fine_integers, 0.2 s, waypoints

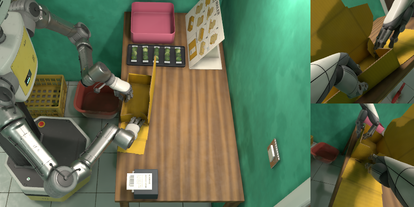R 569 -136 810, -1 -1 -100, 27 96 -1, 39, tips 30 105 101, 29 155 104, 5 165 111, -19 156 106. L 526 69 846, 9 -1 -100, -98 15 -9, 0, tips 17 -41 133, 22 -55 134, 7 -54 134, -11 -53 130. Base. Camera 668 -899 2418, 1 52 -85, 100 4 4
56901,-13551,81017,-4324,-31064,225,3925,3044,10464,10112,2873,15488,10389,474,16531,11055,-1944,15581,10621,52627,6879,84571,-20100,23294,-1047,0,1713,-4129,13297,2248,-5488,13425,666,-5413,13434,-1088,-5315,13007,0,0,0

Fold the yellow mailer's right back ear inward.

58220,-11084,80622,-3643,-31143,221,3960,3088,10464,10129,2930,15431,10401,478,16586,10974,-1951,15655,10535,52620,6895,83930,-20177,23258,-998,59,813,-6532,12297,2156,-4085,12733,573,-4702,13057,-1082,-4892,12810,-2,7,0
